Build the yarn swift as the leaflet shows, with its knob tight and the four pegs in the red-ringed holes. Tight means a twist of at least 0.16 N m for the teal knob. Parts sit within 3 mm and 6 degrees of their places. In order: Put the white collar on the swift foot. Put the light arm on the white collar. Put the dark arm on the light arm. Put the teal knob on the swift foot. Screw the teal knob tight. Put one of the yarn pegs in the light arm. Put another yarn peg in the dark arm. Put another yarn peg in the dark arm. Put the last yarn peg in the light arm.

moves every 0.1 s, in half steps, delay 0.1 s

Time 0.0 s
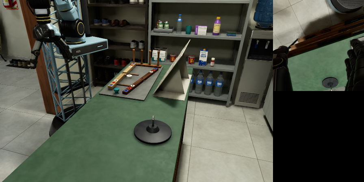C527 R393576489500600499566501575152t500408676i530590678m500590678r470590678e371449587

hold
R502500500
R504500500 B500500499
B500500498
R502500502 B500500497
R502500502 B500500496
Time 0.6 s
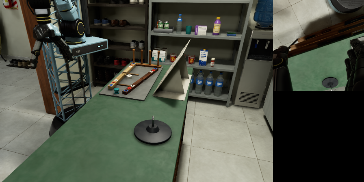C527 R393576489500600499567501575152t500408676i530590678m500590678r470590678e370449587

R506500500500498500500 B500500495
R508500500 B500500495
R510500503500498500500 B500500494
R512498503500498500500 B500500493
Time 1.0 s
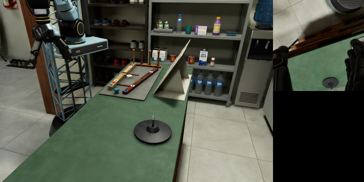C527 R392576489500600499567501574152t500408676i530590678m500590678r470590678e370449587

R514498503500498500500 B500500492
R514500503500498500500 B500500491
R516500503500496500500 B500500490
R520500503500496500500 B500500489
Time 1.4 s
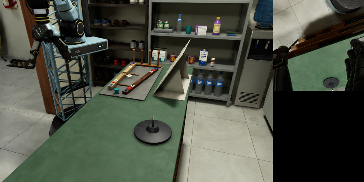C527 R391576489500600499567501574152t500408676i530590678m500590678r470590678e369448587

R522500503500496500500 B500500489
R524500503500496500500 B500500488
R526500503500496500500 B500500487
R528500503500494500500 B500500486
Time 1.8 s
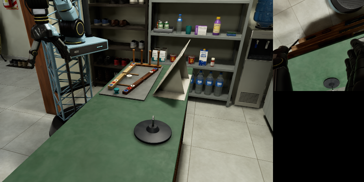C527 R391576489500600499568501574152t500408676i530590678m500590678r470590678e368448587

R528500503500494500500 B500500486
R532500506500494500500 B500500485
R534500506500494500500 B500500484
R534500504500494500500 B500500483
